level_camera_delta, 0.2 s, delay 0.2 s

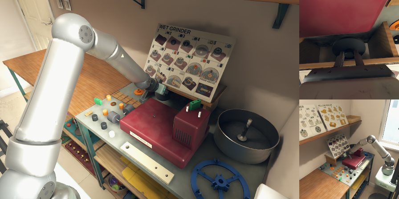R 74 535 788, 48 65 59, -78 0 63, 31. Base. Camera 1494, 0 60 80, 100 0 0

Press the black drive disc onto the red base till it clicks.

R487496478490500507471
